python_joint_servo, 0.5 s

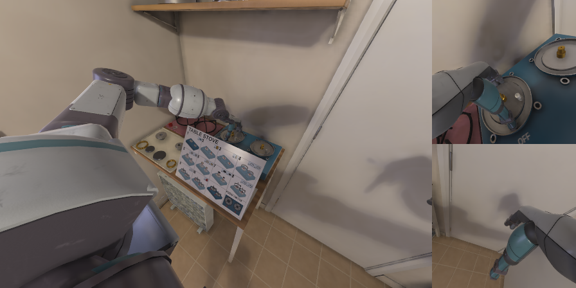R joints 87 64 -82 115 -126 68 -123, 673 -287 245, 0 0 -100, 100 0 0, 119, tips 21 -14 152, 30 130 154, 6 130 155. L joints 97 71 -112 92 66 -34 38, 704 509 99, 0 -1 -100, -100 0 0, 109, tips 21 4 154, 30 -124 155, 6 -126 154. Torso joints 561. Base. Head 45 42. Camera 97 59 688, 52 53 -67, 71 -71 0
right.servo_j([1.514, 1.117, -1.424, 2.004, -2.195, 1.180, -2.155])
right.gripper.move(0.119)
right.move_thumb(0.021, -0.014, 0.152)
right.move_index(0.030, 0.130, 0.154)
right.move_middle(0.006, 0.130, 0.155)
left.servo_j([1.693, 1.235, -1.949, 1.613, 1.145, -0.595, 0.658])
left.gripper.move(0.109)
left.move_thumb(0.021, 0.004, 0.154)
left.move_index(0.030, -0.124, 0.155)
left.move_middle(0.006, -0.126, 0.154)
torso.move(0.561)
base.move(0.000, 0.000, 0.000)
head.move(0.785, 0.734)

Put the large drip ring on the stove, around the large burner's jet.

left.servo_j([1.705, 1.244, -1.941, 1.623, 1.160, -0.615, 0.642])
left.gripper.move(0.104)
left.move_thumb(0.021, 0.003, 0.155)
left.move_index(0.030, -0.120, 0.156)
left.move_middle(0.006, -0.124, 0.155)
